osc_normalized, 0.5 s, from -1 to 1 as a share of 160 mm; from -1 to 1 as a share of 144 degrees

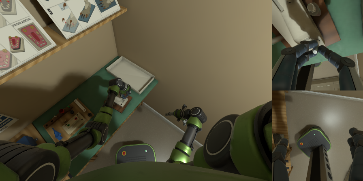R 326 -332 107, 6 -4 -100, -54 -84 0, 126, tips 0 -75 146, 12 74 147, -12 74 147. L 564 45 88, -4 9 -100, 31 -95 -9, 0, tips 0 9 145, 12 -8 147, -12 -7 147. Base. Camera 100 -7 970, 50 -5 -86, -9 -100 0

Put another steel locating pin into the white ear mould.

[0.000, 0.000, 0.000, 0.000, 0.000, 0.000, -1.00, 0.000, 0.000, 0.000, 0.000, 0.000, 0.000, 0.000, 0.000, 0.000, 0.002, -0.001, -0.077, 0.000, 0.000, 0.000, 1.00, 0.000, 0.000, 0.000, 0.000, 0.000, 0.000, 0.000, 0.000, 0.000, 0.000, 0.000, 0.000]
